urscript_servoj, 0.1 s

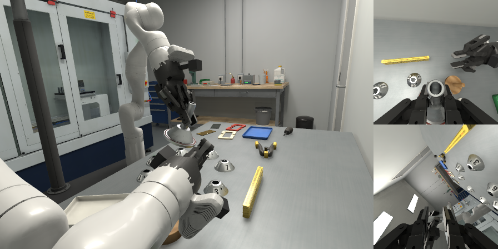R joints 3 75 -18 35 -71 94 160, 663 52 189, -30 95 0, -60 -19 -78, 28. L joints -5 15 -40 93 28 47 -50, 572 130 246, 53 -10 -84, 5 -99 15, 20. Camera 922 -301 365, -62 75 -25, 78 62 -5
servoj([0.0448, 1.3069, -0.3104, 0.6164, -1.2326, 1.6383, 2.7853]) # right
rq_move(170) # right
servoj([-0.0951, 0.2665, -0.6993, 1.6171, 0.4924, 0.8216, -0.8802]) # left
rq_move(196) # left

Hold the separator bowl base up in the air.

servoj([0.0446, 1.3071, -0.3104, 0.6201, -1.2320, 1.6385, 2.7894]) # right
servoj([-0.1986, 0.3679, -0.8390, 1.4626, 0.4147, 0.8963, -0.6839]) # left
rq_move(255) # left
